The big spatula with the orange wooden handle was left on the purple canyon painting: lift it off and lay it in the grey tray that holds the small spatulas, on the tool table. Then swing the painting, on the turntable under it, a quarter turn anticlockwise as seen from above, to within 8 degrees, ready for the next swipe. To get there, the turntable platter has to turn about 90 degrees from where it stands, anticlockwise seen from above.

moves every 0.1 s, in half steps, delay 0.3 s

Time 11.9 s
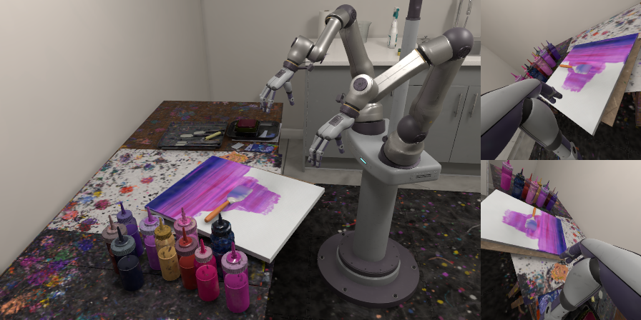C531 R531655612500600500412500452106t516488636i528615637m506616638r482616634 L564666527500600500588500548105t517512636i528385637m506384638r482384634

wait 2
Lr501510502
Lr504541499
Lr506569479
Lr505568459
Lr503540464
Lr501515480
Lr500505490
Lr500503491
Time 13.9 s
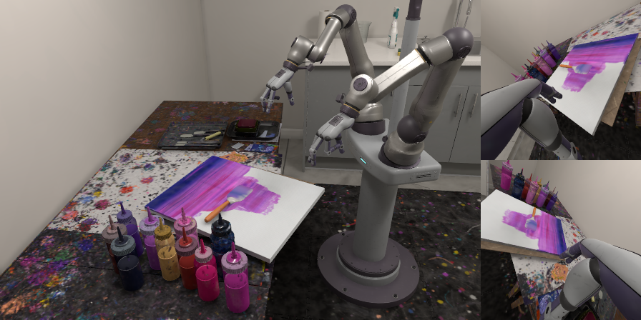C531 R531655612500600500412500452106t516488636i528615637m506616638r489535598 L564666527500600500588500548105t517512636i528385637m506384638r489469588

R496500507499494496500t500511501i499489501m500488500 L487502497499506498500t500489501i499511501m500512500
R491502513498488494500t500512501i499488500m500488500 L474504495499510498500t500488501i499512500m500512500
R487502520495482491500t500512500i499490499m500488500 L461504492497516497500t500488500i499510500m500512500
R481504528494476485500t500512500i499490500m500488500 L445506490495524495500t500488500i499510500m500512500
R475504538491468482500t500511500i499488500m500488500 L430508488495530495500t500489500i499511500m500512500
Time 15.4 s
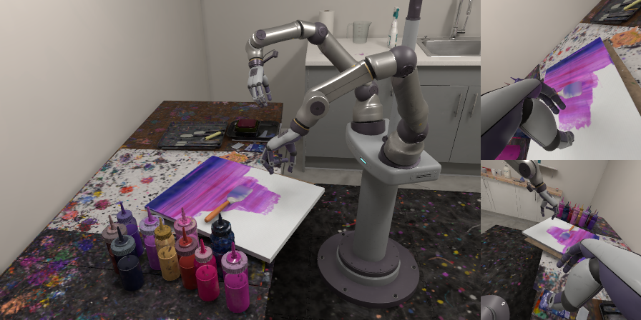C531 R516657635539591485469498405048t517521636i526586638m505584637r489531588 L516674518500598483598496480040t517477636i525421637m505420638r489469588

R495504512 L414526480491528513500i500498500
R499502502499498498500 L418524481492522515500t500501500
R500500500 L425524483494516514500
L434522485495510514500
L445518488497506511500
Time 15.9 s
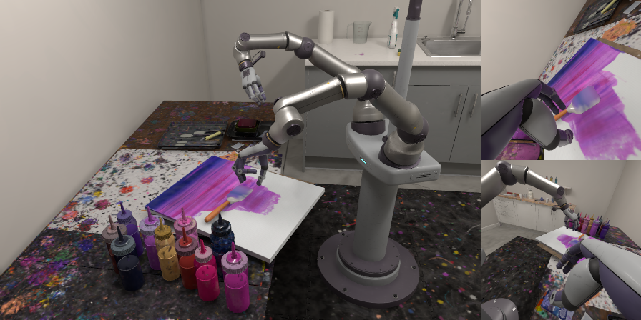C531 R514658639545588484479493403049t516520637i526585638m506584638r489530588 L494680513485596477589503454042t517477637i525419638m506419638r489469588

L454514490499504511500
L467510493498502509500
L480508495
L489504497
hold
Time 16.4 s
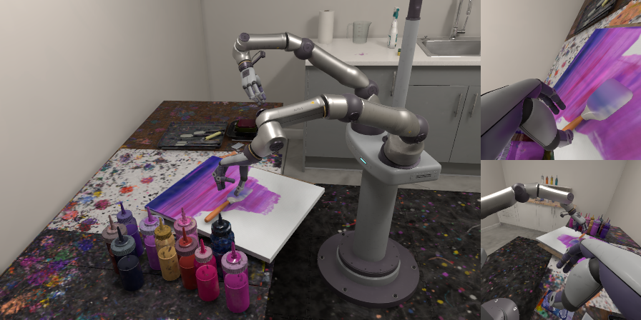C531 R514658639545588484479493403050t516519637i526585638m505585638r489530588 L478685510473593476584511447042t517478637i525419638m506419638r489469588

hold
Lt500499500
L498504499
L495510497t500491499i500504500m500504499r500500498
L495520497t500498500i500501500m500502500r500499500
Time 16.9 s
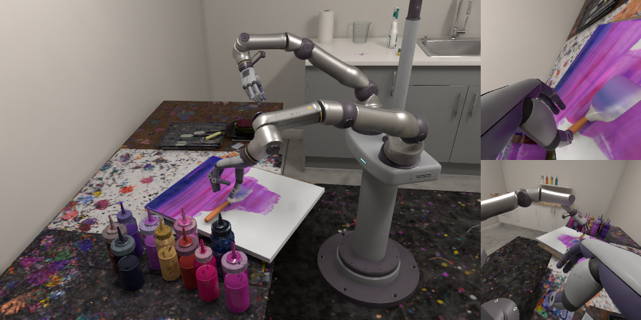C531 R514658639545588484479493403050t516519637i526585638m506585638r489530588 L476686510472593476584511447042t517478637i525419638m506419638r489469588

L493528496t500495500i500502500m500502500r500500499
L490534494t501486497i499508499m500508498r500501496
L490534492500502500500t500498500i500501500m500501500r500501500
L492530494t500506501m500499501r500500502
L495526495i500497501
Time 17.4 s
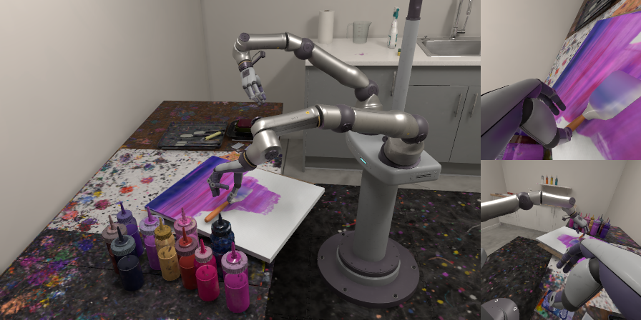C531 R514658639545588484479493403050t516519637i526585638m505585638r489530588 L474692509472593475584511447029t517469636i525423637m505423637r489469587

L496520495
L496518495
L496512495
hold
L499506498
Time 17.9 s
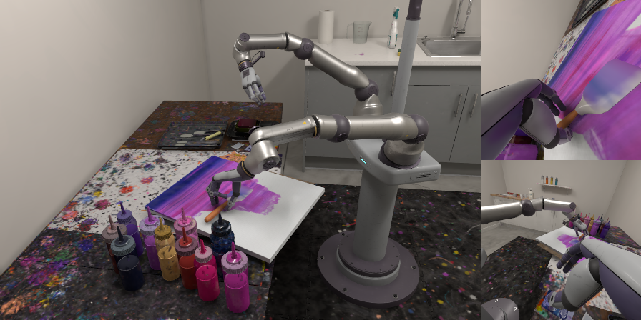C531 R515658639545588484479493403050t516519637i526585638m506585638r489530588 L472698507472593476583511446036t517475637i525422638m506422638r489470588

Lt500501500
hold
hold
Lt500496500i499506500m500505500
L500502500
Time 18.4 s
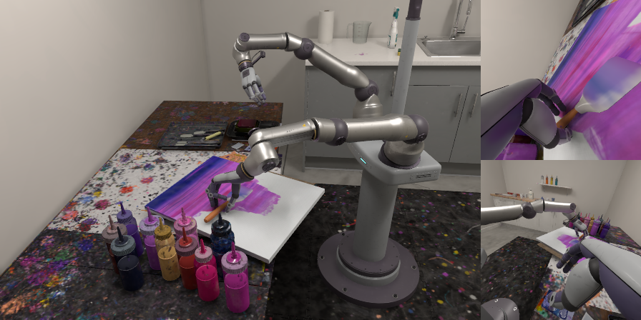C531 R515658639545588484479493403050t516519637i526585638m506585638r489530588 L472698507472593476583511446035t516474637i525422638m505422638r489470588

Lt500496500i499506500m500505500
Lt501496500i499506500m500505500
L500502500t501496500i499506500m500505500
Li499507500m500505500
Lt501496500i500500499m500505500
Lt501496500m500505500
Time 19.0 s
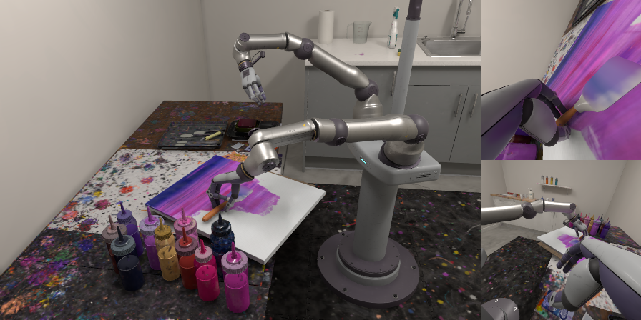C531 R515658639545588484479493403050t516519637i526585638m505585638r489530588 L472699507472593476583511446020t516468637i524432638m505430638r489470588

Lt501496500m500505500
Lt501500500i500501500m500501499
L500502500t501493498i500505499m500504497r500500498
Lt502485495i499509498m500507496r500502495
Lt503481493i499509497m500509495
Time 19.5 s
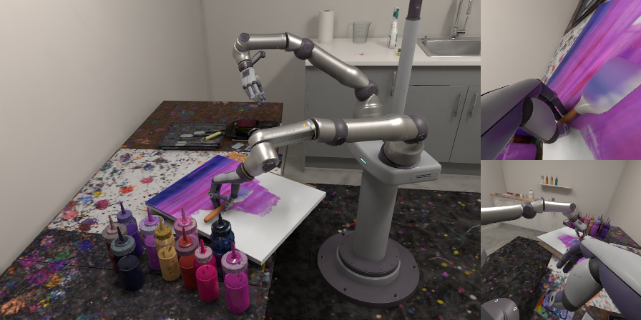C531 R515658639545588484479493403050t516519637i526585638m505585638r489530588 L472699507472593476583511446015t516465637i524432637m506435639r489470588

Lt503482494m500509496r500501495
L501498502t502489497i500505499m500507498r500501495
L501494502r500501495
L502482506r500501495
L504470507t500488497i499506498r500501495
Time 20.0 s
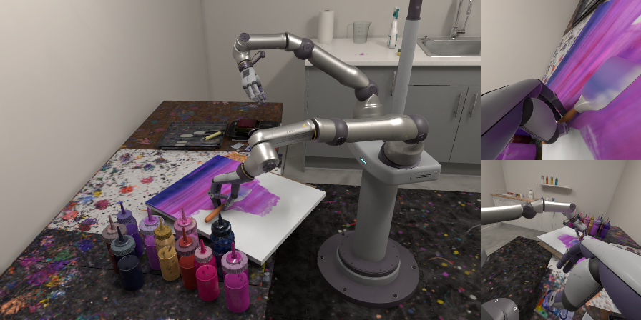C531 R514658639545588484479493403050t516519637i526585638m505585638r489530588 L472699507472593476583511446009t516462636i524436637m505436637r489471581

L507456511t500487496i499507497m500507497r500501495
L510450514t500488496m500506497r500500495
L509448516r500500496
L508456514t500486496i499508498m500507497r500499497
L507468509500500500500t500484494i499508497m500508496
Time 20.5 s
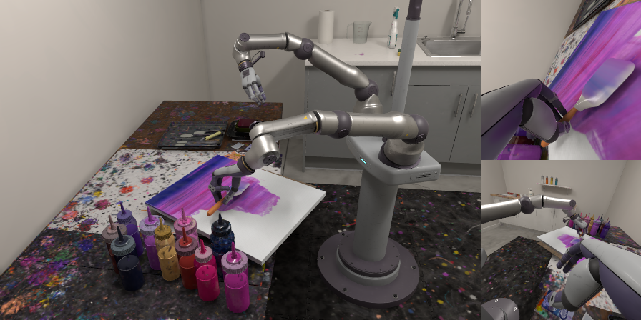C531 R515658639545588484479493403050t516519637i526585638m506585638r489530588 L474690509472593476583511446008t517462636i524436637m505437638r489473574

L504476505t500483494i499509497
L501490504t500482494i499510497m500509496
Lt500483494
hold
hold
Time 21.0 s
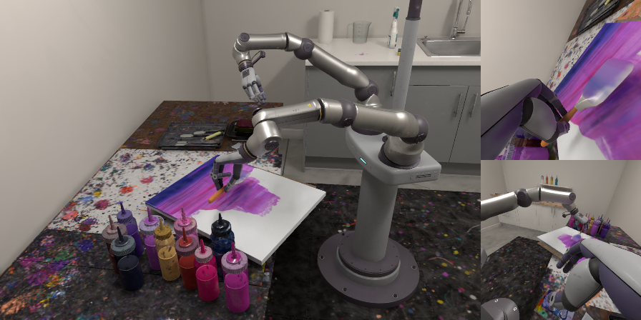C531 R515658639545588484479493403050t516519637i526585638m506585638r489530588 L475682511472593475583511446007t517461636i523437637m506438637r489472571

L504496505500502500500
L510492514499504498500
L518482526501508496500
L525476537500512492500
L534470549499518490500
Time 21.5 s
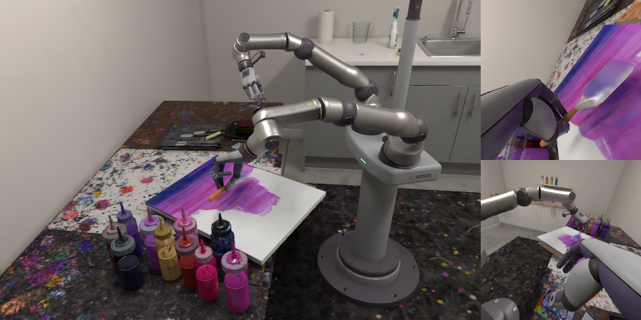C531 R515658639545588484479493403050t516519637i526585638m505585638r489530588 L476682513472593476583511445007t517461636i523438638m506438637r489472571

L542466563501522487500
L551464573501526487500
L555468578500528485500
L558472584500530485500
L559480587500532485500
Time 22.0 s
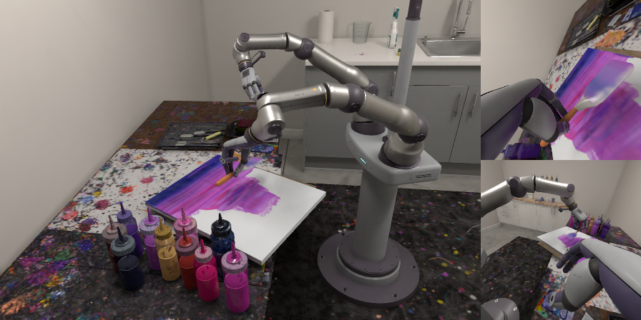C531 R514658639545588484479493403050t516519637i526585638m505585638r489530588 L486674527476595480572504431006t517461636i523438638m505438637r489472571

L561486587501534487500t499483494i499509496m500508497
L562492589503534487500
R501500496 L561496587503534487500
R503502489 L561498587505534488500
R506502478 L562498589507536488500
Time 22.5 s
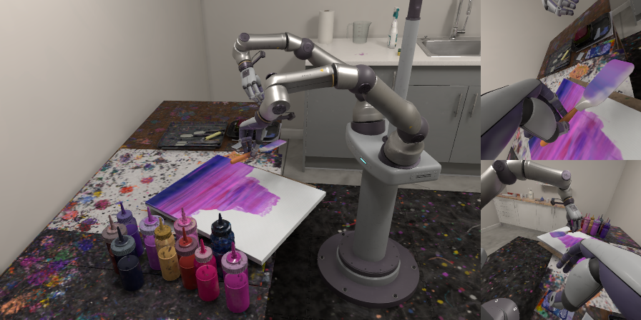C531 R515658639545588484479493403050t516519637i526585638m506585638r489530588 L502669551482597486549496413006t516461636i523438637m506438638r489472571

R506504467 L561500587508536490500
R509506456 L562500589508536490500
R510506447 L562500589509536489500
R514506438 L560500589511536489500
R514508436 L559500585511536489500
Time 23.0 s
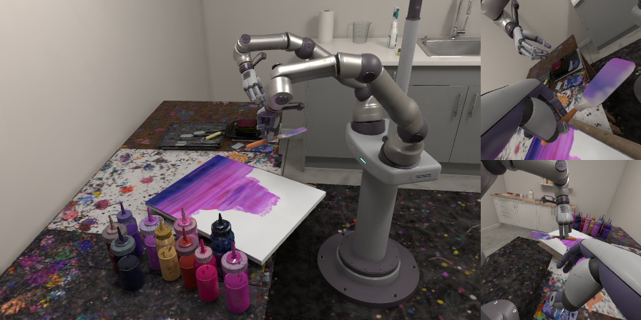C531 R516659632545588484479493403050t516519637i526585638m506585638r489530588 L519669574488599495518498402006t516461636i523438637m505438638r489472571

R514508438 L555500578511534489500
R512508445 L549502572511530489500
R510506454 L540502562510524491500
R508504462 L532502549509518493500
R505504474 L521500532507512494500
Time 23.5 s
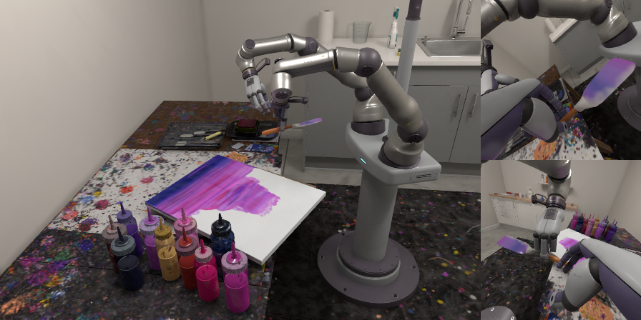C531 R520661616545588484479493402050t516519637i526585638m505585638r489530588 L535668597498600507486507401006t516461636i523438637m505438638r489472571

R502502485498498501500 L514500519503508495500
R500502494 L507500511501504498500
R501500498500500500500
hold
hold
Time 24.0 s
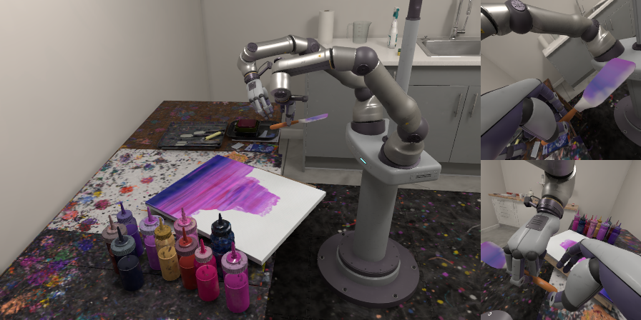C531 R521662610545588484480493402050t516519637i526585638m505585638r489530588 L541669605503599512476512404006t516461636i523438637m505438638r489472571

R502504501t500504500i500498500m500497500
R506508500500502500500t500506500i500496500m500495500
R510516499500504500500i500496500m500495500
R513522496501506502500t500501500i500499500m500499500
R515528496501506502500t501507499i500497500m500497499r500500498
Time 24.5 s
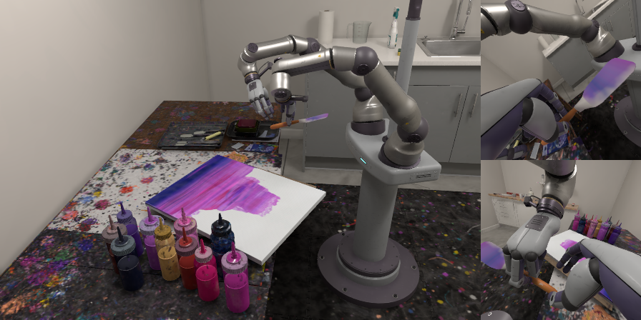C531 R522662610545588484479493403045t516522637i525583638m506582638r489530588 L541669605503599512476512404006t516461636i523438637m505438638r489472571

R518528497501504502500t500501500i500499500m500499500r500501500
R516528498t500504499i500498500m500498500r500500499
R515524496500502500500t500497500m500500501r500500501
R512520497
R510516497
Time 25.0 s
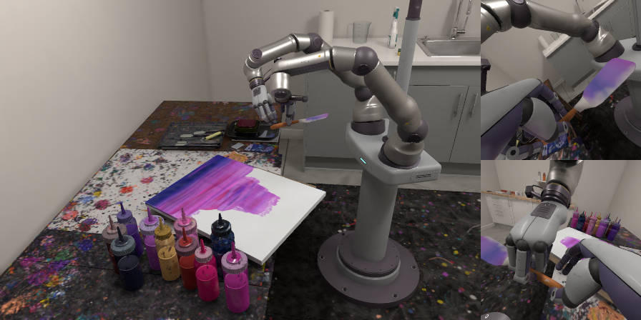C531 R526669609544588482475493403036t517527637i525580638m506579637r489531588 L541669605503599512476512404006t516461636i523438637m505438638r489472571

R506512498
R504508499 Lt499484495m500509496
hold
hold
hold
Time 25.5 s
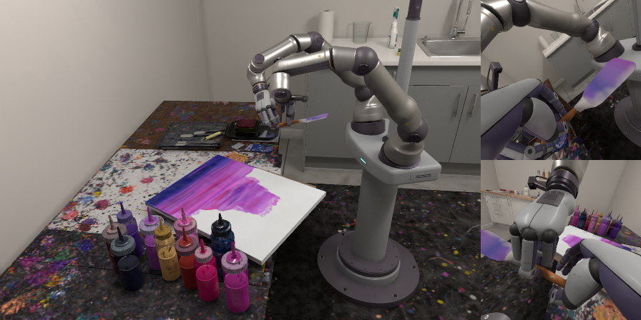C531 R528674608544588482474493404038t517524637i525579638m506579638r489531588 L541669605503599512476512404006t516461636i523438637m505438638r489472571

Rt500504500i500496500m500494499
hold
Rt500504500i500496500m500495500
Rt500503500i500496500m500496500
Rt500503500i500496500m500496500
Rt500503500i500496500m500495500
